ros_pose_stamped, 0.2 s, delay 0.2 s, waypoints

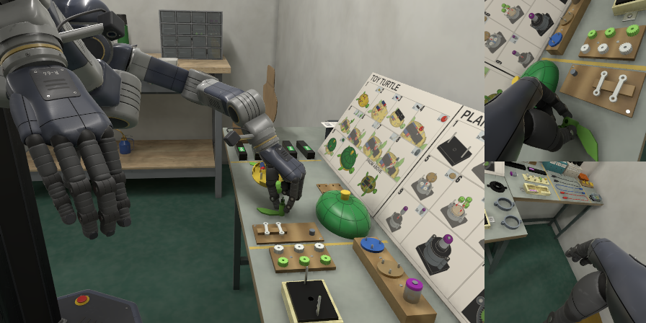R 494 -316 245, 0 0 -100, 89 -45 0, 96, tips 15 -12 123, 21 106 124, 4 106 125, -13 107 122, -28 104 102. L 622 127 25, 0 0 -100, -97 23 0, 1, tips 15 -34 124, 17 -58 126, 7 -44 69, -9 -40 61, -21 -39 56. Camera 755 -599 436, -28 88 -38, 95 32 3
right_pose: {position: {x: 0.4937, y: -0.3161, z: 0.2447}, orientation: {x: 0.852, y: 0.523, z: -0.001, w: 0.000}}
right_gripper: {position: 0.0960}
right_thumb: {thumb_x: 0.0150, thumb_y: -0.0120, thumb_z: 0.1231}
right_index: {index_x: 0.0211, index_y: 0.1056, index_z: 0.1242}
right_middle: {middle_x: 0.0040, middle_y: 0.1063, middle_z: 0.1253}
right_ring: {ring_x: -0.0125, ring_y: 0.1067, ring_z: 0.1216}
right_little: {little_x: -0.0281, little_y: 0.1044, little_z: 0.1022}
left_pose: {position: {x: 0.6218, y: 0.1270, z: 0.0250}, orientation: {x: -0.621, y: 0.784, z: 0.001, w: 0.002}}
left_gripper: {position: 0.0014}
left_thumb: {thumb_x: 0.0149, thumb_y: -0.0343, thumb_z: 0.1243}
left_index: {index_x: 0.0166, index_y: -0.0575, index_z: 0.1259}
left_middle: {middle_x: 0.0067, middle_y: -0.0438, middle_z: 0.0687}
left_ring: {ring_x: -0.0094, ring_y: -0.0403, ring_z: 0.0610}
left_little: {little_x: -0.0210, little_y: -0.0393, little_z: 0.0558}

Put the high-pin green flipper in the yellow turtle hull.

right_pose: {position: {x: 0.4940, y: -0.3157, z: 0.2447}, orientation: {x: 0.850, y: 0.527, z: -0.001, w: -0.003}}
left_pose: {position: {x: 0.6205, y: 0.1290, z: 0.0422}, orientation: {x: -0.625, y: 0.780, z: 0.003, w: -0.001}}
left_gripper: {position: 0.0000}
left_thumb: {thumb_x: 0.0164, thumb_y: -0.0437, thumb_z: 0.1217}
left_index: {index_x: 0.0178, index_y: -0.0480, index_z: 0.1229}
left_middle: {middle_x: 0.0067, middle_y: -0.0439, middle_z: 0.0653}
left_ring: {ring_x: -0.0100, ring_y: -0.0407, ring_z: 0.0583}
left_little: {little_x: -0.0212, little_y: -0.0403, little_z: 0.0528}
